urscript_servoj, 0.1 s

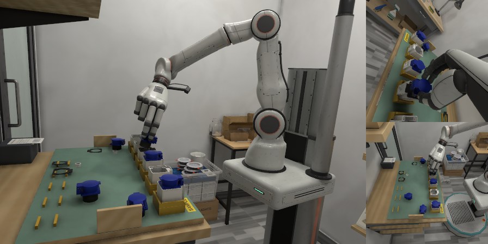R joints 44 2 118 26 81 -158, 483 -183 148, 29 -5 -96, 44 89 9, 37, tips 22 38 176, 34 98 178, 9 96 177, -15 61 79, -31 60 72. Torso joints 471. Base. Camera 829 684 380, -48 -85 -19, -87 48 5
servoj([0.7707, 0.0402, 2.0537, 0.4538, 1.4142, -2.7619])
rq_move(186)
set_thumb([0.022, 0.038, 0.176])
set_index([0.034, 0.098, 0.178])
set_middle([0.009, 0.096, 0.177])
set_ring([-0.015, 0.061, 0.079])
set_little([-0.031, 0.060, 0.072])
set_torso([0.471])
set_base([0.000, 0.000, 0.0000])

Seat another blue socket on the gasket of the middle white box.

servoj([0.7694, 0.0455, 2.0467, 0.4323, 1.4263, -2.7498])
rq_move(213)
set_thumb([0.024, 0.059, 0.171])
set_index([0.033, 0.087, 0.176])
set_middle([0.009, 0.087, 0.174])
set_ring([-0.015, 0.062, 0.079])
set_base([0.000, 0.000, -0.0002])
